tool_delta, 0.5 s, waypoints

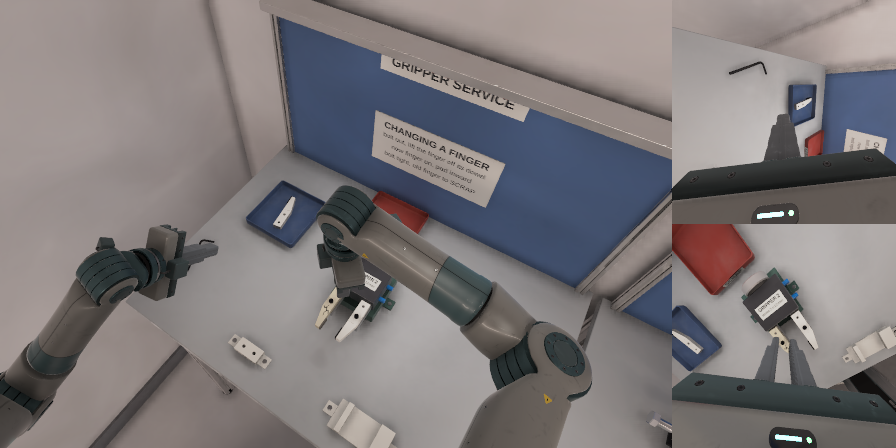R 6 769 398, -2 100 6, 19 7 -98, 19. L -275 774 487, 34 70 63, 26 -72 65, 0. Base. Camera 906, -1 81 58, 100 1 0

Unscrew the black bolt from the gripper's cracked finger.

R501500500 L545493541534516418511 B500500500
